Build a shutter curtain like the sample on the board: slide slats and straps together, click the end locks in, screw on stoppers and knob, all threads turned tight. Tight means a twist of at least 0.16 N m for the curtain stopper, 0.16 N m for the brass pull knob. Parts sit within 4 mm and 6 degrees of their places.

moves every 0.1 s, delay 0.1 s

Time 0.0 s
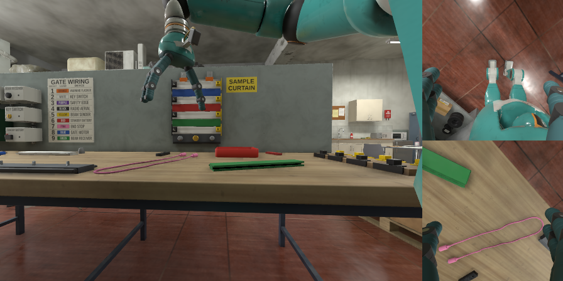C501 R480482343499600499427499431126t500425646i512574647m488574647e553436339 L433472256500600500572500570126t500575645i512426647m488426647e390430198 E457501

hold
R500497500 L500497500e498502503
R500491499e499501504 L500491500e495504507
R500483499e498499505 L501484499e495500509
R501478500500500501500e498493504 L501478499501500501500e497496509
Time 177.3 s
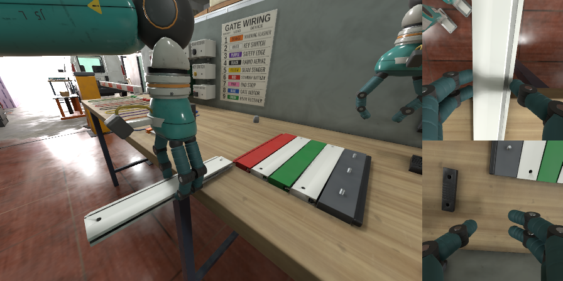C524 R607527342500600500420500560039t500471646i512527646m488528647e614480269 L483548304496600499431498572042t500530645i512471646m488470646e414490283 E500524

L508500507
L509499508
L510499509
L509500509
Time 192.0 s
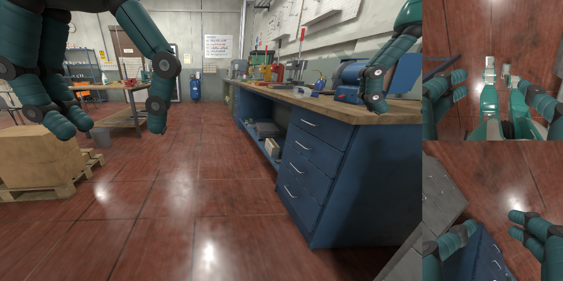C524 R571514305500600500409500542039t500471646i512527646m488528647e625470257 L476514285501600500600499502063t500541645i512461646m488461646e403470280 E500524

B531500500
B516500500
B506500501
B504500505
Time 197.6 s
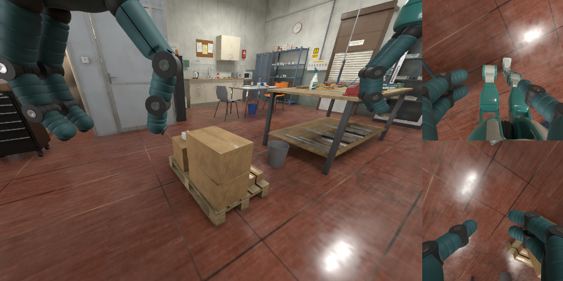C524 R571514305500600500409500542039t500471646i512527646m488528647e626470252 L476514285500600500600500502063t500541645i512461646m488461646e404470278 E500524

B568505537
B570505538
B571505539
B572506539
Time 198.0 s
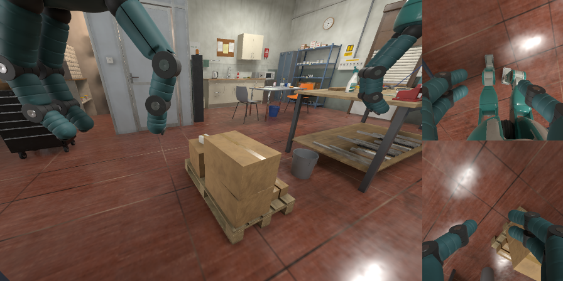C524 R571514305500600500409500542039t500471646i512527646m488528647e625470257 L476514285501600500600499502063t500541645i512461646m488461646e402470280 E500524

B572506539
B571506539
B570505538
B569505537
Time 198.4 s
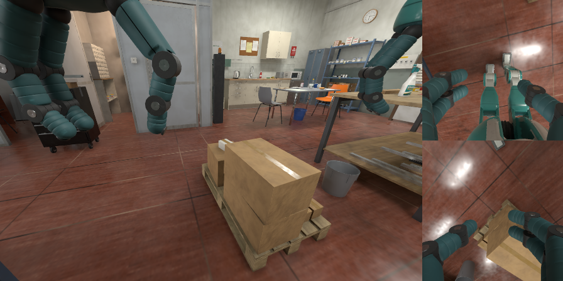C524 R571514305500600500409500542039t500471646i512527646m488528647e626470252 L476514285501600500600499502063t500541645i512461646m488461646e404470278 E500524

B568505537
B565505536
B562504534
B558504531
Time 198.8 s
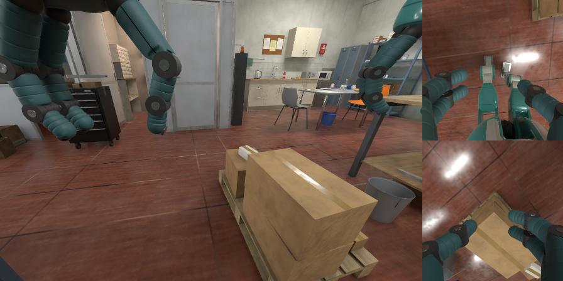C524 R571514305500600500409500542039t500471646i512527646m488528647e626470252 L476514285501600500600499502063t500541645i512461646m488461646e404470278 E500524

B555504529
B550504528
B546503526
B541502522
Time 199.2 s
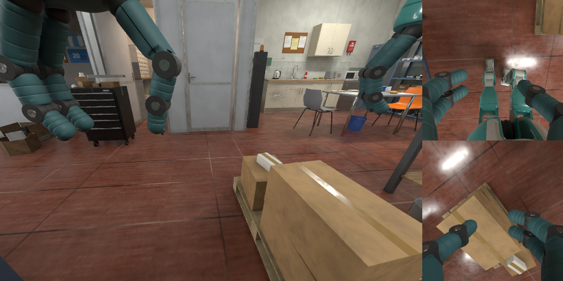C524 R571514305500600500409500542039t500471646i512527646m488528647e626470254 L476514285501600500600499502063t500541645i512461646m488461646e403470278 E500524

B535502519
B529502516
B524501513
B518501510
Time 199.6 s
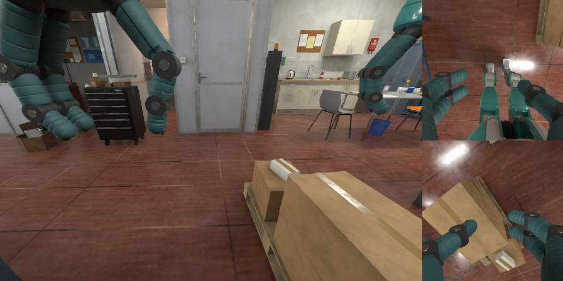C524 R571514305500600500409500542039t500471646i512527646m488528647e626470256 L476514285501600500600499502063t500541645i512461646m488461646e403470279 E500524

B512500506
B506500503
B503500502
B506500503
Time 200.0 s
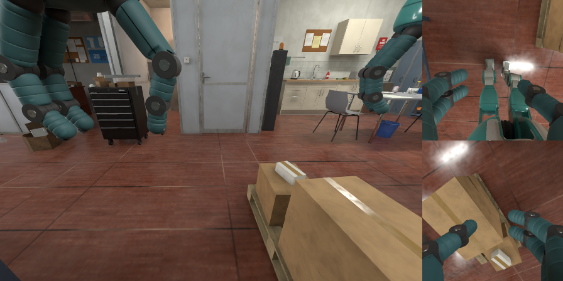C524 R571514305500600500409500542039t500471646i512527646m488528647e625470257 L476514285501600500600499502063t500541645i512461646m488461646e403470280 E500524

B513500506
B521500510
B528500514
B534500517
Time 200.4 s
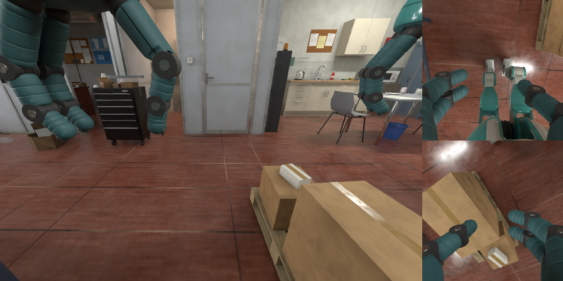C524 R571514305500600500409500542039t500471646i512527646m488528647e626470255 L476514285500600500600499502063t500541645i512461646m488461646e403470279 E500524

B539500519
B544500522
B548500524
B553500527
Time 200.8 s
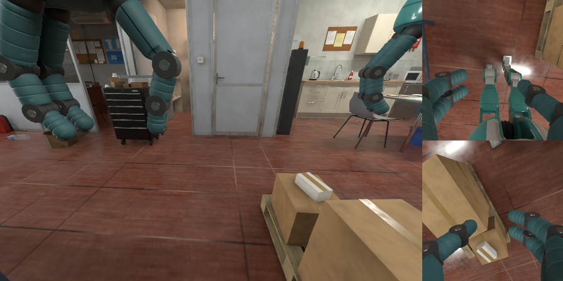C524 R571514305500600500409500542039t500471646i512527646m488528647e625470257 L476514285501600500600499502063t500541645i512461646m488461646e403470280 E500524

B558500529
B562501531
B564501532
B566501533
